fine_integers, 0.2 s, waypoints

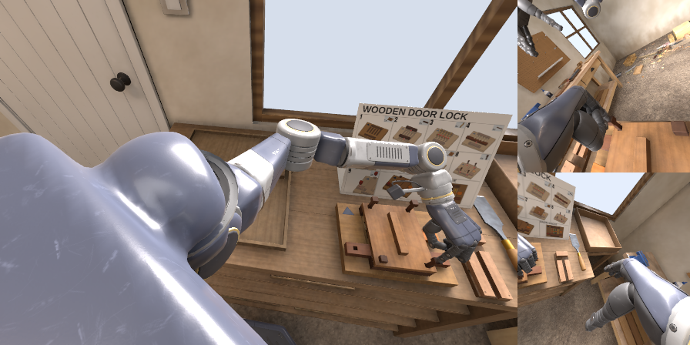R 530 -240 330, 0 0 -100, 100 0 0, 96, tips 15 -12 123, 21 106 124, 4 106 125, -13 107 122, -28 104 102. L 537 -36 112, -8 -32 -94, 22 92 -33, 0, tips 21 -44 81, 18 -49 125, 6 -43 75, -10 -40 66, -23 -39 59. Base. Head 54 49. Camera 80 62 643, 38 53 -76, 81 -59 0
52979,-24013,33027,-22205,-22208,6,9600,1497,-1205,12306,2111,10565,12424,396,10633,12532,-1253,10669,12162,-2813,10437,10222,53746,-3571,11230,-3669,-30362,5124,0,2136,-4406,8061,1751,-4907,12498,636,-4330,7467,-997,-4022,6612,-2264,-3891,5947,0,0,0,9403,8628

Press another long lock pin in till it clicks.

52990,-24007,32996,-22210,-22212,12,9600,1492,-1201,12307,2112,10562,12425,393,10631,12533,-1256,10666,12164,-2815,10434,10224,53562,-3395,9568,-3678,-30381,5057,0,2133,-4416,8068,1775,-4717,12429,629,-4318,7475,-998,-4022,6602,-2224,-3845,5981,-8,6,2,9374,8631
